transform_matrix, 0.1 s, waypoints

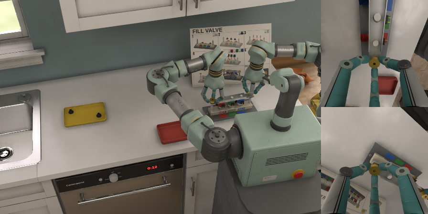R 474 -94 105, 0 0 -100, -9 100 0, 25, tips 0 -20 147, 18 10 147, -18 10 147. L 461 99 105, -1 0 -100, -80 -60 0, 26, tips 0 20 147, 18 -10 147, -18 -10 147. Base. Camera -803 542 1312, 72 -11 -69, -17 -99 -2
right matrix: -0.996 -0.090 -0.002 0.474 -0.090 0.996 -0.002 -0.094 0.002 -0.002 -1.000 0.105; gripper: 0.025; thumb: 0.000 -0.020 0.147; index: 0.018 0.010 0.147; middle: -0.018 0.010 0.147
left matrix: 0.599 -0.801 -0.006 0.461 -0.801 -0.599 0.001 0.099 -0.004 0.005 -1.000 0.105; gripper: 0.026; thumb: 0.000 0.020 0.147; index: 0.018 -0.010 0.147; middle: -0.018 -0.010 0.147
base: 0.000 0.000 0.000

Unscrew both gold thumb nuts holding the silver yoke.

right matrix: -0.990 -0.143 -0.003 0.474 -0.143 0.990 -0.002 -0.093 0.003 -0.002 -1.000 0.106; gripper: 0.010; thumb: 0.000 -0.016 0.146; index: 0.013 0.007 0.145; middle: -0.012 0.007 0.146
left matrix: 0.640 -0.768 -0.003 0.461 -0.768 -0.640 0.001 0.099 -0.002 0.002 -1.000 0.105; gripper: 0.009; thumb: 0.000 0.017 0.147; index: 0.015 -0.009 0.147; middle: -0.015 -0.009 0.147
base: 0.000 0.000 0.001
